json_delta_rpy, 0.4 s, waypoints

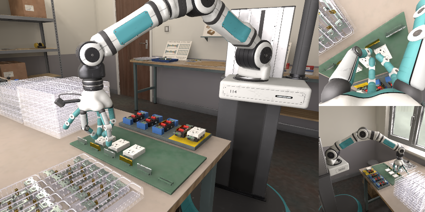R 601 -396 808, -1 1 -100, -100 9 1, 16, tips 0 -12 146, 112 -37 129, 11 15 146, -11 15 146, -68 -22 147. Base. Camera 1071 61 1103, -85 -43 -30, -45 89 0

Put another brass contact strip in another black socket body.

{"arm": {"position": {"x": 10.3, "y": -5.8, "z": -11.6}, "rotation": {"roll": -0.5, "pitch": -0.5, "yaw": -3.8}, "thumb": {"thumb_x": 0.0, "thumb_y": 0.3, "thumb_z": -0.4}, "index": {"index_x": -0.7, "index_y": 0.2, "index_z": 0.5}, "middle": {"middle_x": -0.1, "middle_y": 0.7, "middle_z": 0.3}, "ring": {"ring_x": 0.4, "ring_y": -0.1, "ring_z": 0.2}, "little": {"little_x": 0.3, "little_y": 0.1, "little_z": 0.0}}, "base": {"forward": 0.1, "left": 0.0, "turn_left": 0.0}}
